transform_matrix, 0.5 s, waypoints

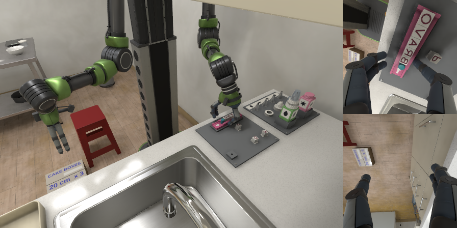R 230 -618 67, 3 -6 -100, 100 6 2, 126, tips 0 -75 146, 12 74 147, -12 74 147. L 474 12 33, -14 -4 -99, 95 28 -14, 56, tips 0 37 146, 12 -36 146, -12 -36 146. Base. Camera 927 -511 589, -68 39 -62, 53 85 -4
right matrix: -0.057 0.998 0.028 0.230 0.996 0.059 -0.063 -0.618 -0.065 0.024 -0.998 0.067; gripper: 0.126; thumb: 0.000 -0.075 0.146; index: 0.012 0.074 0.147; middle: -0.012 0.074 0.147
left matrix: -0.279 0.950 -0.139 0.474 0.960 0.276 -0.038 0.012 0.002 -0.144 -0.990 0.033; gripper: 0.056; thumb: 0.000 0.037 0.146; index: 0.012 -0.036 0.146; middle: -0.012 -0.036 0.146
base: 0.000 0.000 0.000

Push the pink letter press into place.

right matrix: -0.057 0.998 0.028 0.230 0.996 0.058 -0.064 -0.618 -0.065 0.024 -0.998 0.067
left matrix: -0.279 0.950 -0.139 0.479 0.960 0.276 -0.038 0.012 0.002 -0.144 -0.990 0.035; thumb: 0.000 0.036 0.146; middle: -0.012 -0.035 0.146
